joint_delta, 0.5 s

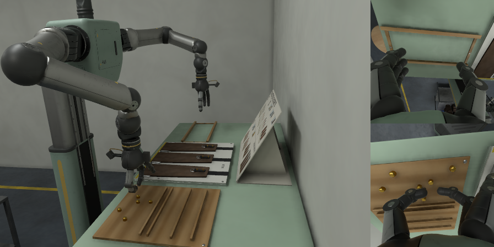R joints 75 73 -109 123 -62 -20 46, 343 -341 36, 0 3 -100, 2 100 3, 18, tips 0 -19 129, 23 102 130, 0 17 131, -23 102 129. L joints 102 67 -116 109 -74 0 -140, 455 389 145, 0 -1 -100, -1 -100 1, 105, tips 0 62 145, 23 -60 147, 0 -61 146, -23 -61 146. Torso joints 858. Base. Camera 718 -1165 505, -22 94 -28, 98 21 -6

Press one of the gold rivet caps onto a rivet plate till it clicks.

R483501495490525487481501t500500500i500500500m500500500r500500500 L500500500501500500500501t500501500i500500500m500500500r500500500 B500500500
